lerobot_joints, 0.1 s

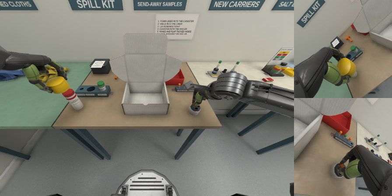R joints 89 64 -83 132 58 -86 77, 430 -236 879, 0 0 -100, 99 -16 0, 2, tips 16 34 124, 16 57 125, 7 44 64, -10 42 57, -21 41 52. L joints 89 84 -51 123 89 -84 30, 398 335 1029, 10 -2 -99, -98 16 -11, 50, tips 16 -14 124, 24 -80 125, 6 -78 125, -10 -43 56, -22 -42 51. Torso joints 288. Base. Head 0 46. Camera 101 1 1258, 69 0 -72, 0 -100 0
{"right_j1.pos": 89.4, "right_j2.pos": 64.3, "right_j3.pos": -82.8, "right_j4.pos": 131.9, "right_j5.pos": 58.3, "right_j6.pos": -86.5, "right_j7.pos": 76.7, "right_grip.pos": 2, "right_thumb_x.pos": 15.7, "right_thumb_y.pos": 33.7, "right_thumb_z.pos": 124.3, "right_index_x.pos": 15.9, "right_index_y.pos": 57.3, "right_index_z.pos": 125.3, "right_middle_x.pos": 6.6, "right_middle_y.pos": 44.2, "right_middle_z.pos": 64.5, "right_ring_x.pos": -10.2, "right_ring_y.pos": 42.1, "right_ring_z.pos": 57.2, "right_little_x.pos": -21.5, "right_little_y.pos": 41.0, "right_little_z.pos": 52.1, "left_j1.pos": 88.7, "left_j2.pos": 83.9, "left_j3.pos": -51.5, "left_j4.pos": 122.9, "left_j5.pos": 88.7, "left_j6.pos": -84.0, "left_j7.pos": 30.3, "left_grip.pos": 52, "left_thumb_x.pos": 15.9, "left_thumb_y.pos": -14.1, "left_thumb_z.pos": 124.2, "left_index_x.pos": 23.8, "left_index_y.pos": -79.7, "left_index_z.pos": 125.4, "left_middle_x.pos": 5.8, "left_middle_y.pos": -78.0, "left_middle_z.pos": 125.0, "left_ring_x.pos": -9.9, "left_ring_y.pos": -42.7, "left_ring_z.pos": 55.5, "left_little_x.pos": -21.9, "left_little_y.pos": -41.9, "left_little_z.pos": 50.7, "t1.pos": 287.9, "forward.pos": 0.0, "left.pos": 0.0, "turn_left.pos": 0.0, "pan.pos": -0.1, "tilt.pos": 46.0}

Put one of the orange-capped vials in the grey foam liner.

{"right_j1.pos": 89.4, "right_j2.pos": 64.3, "right_j3.pos": -82.7, "right_j4.pos": 131.9, "right_j5.pos": 58.3, "right_j6.pos": -86.5, "right_j7.pos": 76.7, "right_grip.pos": 1, "right_thumb_x.pos": 15.7, "right_thumb_y.pos": 33.2, "right_thumb_z.pos": 124.3, "right_index_x.pos": 15.9, "right_index_y.pos": 57.8, "right_index_z.pos": 125.3, "right_middle_x.pos": 6.6, "right_middle_y.pos": 44.3, "right_middle_z.pos": 64.6, "right_ring_x.pos": -10.3, "right_ring_y.pos": 42.2, "right_ring_z.pos": 57.0, "right_little_x.pos": -21.0, "right_little_y.pos": 41.0, "right_little_z.pos": 52.3, "left_j1.pos": 88.7, "left_j2.pos": 83.9, "left_j3.pos": -51.5, "left_j4.pos": 122.9, "left_j5.pos": 88.7, "left_j6.pos": -84.0, "left_j7.pos": 30.3, "left_grip.pos": 36, "left_thumb_x.pos": 16.3, "left_thumb_y.pos": -32.0, "left_thumb_z.pos": 121.3, "left_index_x.pos": 22.7, "left_index_y.pos": -70.5, "left_index_z.pos": 124.2, "left_middle_x.pos": 5.8, "left_middle_y.pos": -69.5, "left_middle_z.pos": 123.0, "left_ring_x.pos": -10.1, "left_ring_y.pos": -42.5, "left_ring_z.pos": 55.7, "left_little_x.pos": -21.4, "left_little_y.pos": -41.5, "left_little_z.pos": 51.1, "t1.pos": 287.9, "forward.pos": 0.0, "left.pos": 0.0, "turn_left.pos": 0.0, "pan.pos": -0.2, "tilt.pos": 46.0}
